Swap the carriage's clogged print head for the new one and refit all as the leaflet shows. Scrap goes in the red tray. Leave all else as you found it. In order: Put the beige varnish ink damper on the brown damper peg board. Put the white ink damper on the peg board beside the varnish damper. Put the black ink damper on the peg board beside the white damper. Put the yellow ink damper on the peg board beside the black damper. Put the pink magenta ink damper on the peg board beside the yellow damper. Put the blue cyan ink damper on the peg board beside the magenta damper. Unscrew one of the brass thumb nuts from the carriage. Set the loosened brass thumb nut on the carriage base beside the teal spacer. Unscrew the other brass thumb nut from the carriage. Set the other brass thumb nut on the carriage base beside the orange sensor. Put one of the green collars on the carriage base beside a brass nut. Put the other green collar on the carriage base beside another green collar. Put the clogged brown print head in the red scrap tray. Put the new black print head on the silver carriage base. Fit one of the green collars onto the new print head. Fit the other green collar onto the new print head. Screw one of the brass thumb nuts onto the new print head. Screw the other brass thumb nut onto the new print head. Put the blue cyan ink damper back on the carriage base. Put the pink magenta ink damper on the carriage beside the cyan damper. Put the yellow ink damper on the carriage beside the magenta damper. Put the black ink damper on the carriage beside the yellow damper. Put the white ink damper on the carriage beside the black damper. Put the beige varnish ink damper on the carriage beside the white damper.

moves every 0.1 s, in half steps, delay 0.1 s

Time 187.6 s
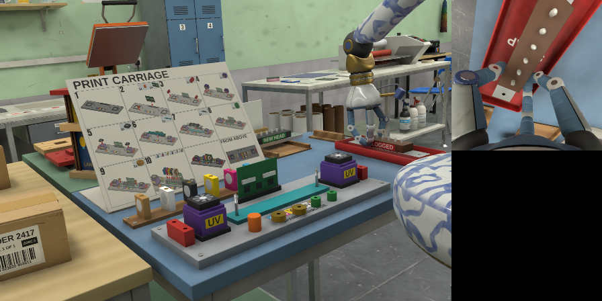C513 R590571532507599488413500452023t500455646i504504646m495504645e616469476

hold
hold
R500502500
R500506500
R500508500
R500508500
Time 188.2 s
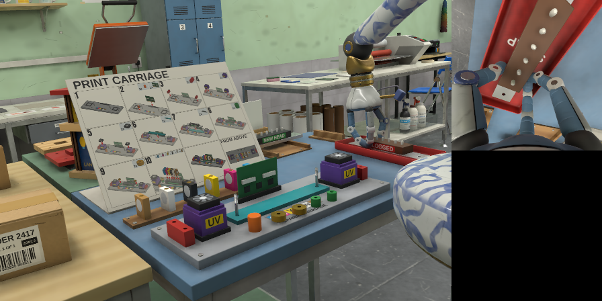C513 R590572532507599488413500452023t500455646i504504646m496504645e616470476

R500498500
hold
hold
hold
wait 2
R501500498500502500500t500530491i470481471m529482472
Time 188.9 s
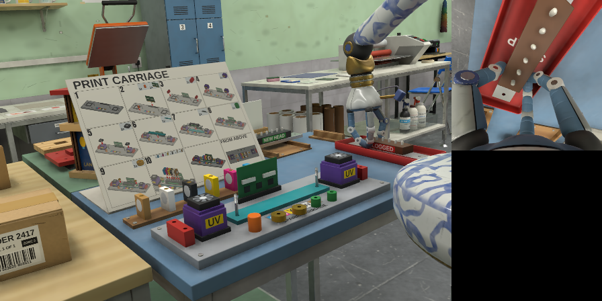C513 R590572532507599488413500452023t500455646i504504646m496504645e616470477

Rt500509499i490494494m510494494
R499498497t500499500i500501500m500500501
Rt500499500i500501500m499501500
R498500499t500499499i500501499m499501499
R498500499t500499500i501501499m499501499
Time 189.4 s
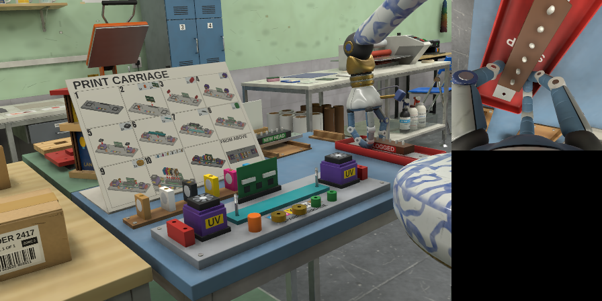C513 R590572532506599488412500452028t500452646i507506647m494506646e616469476

Rt500496500i506503499m493503500
R500496500500498500500t500489501i516509500m482509501
R502482501t500485500i525513500m473514501
R502462501t500483500i531517501m470517501
R497434501500494500500t500491500m478512500
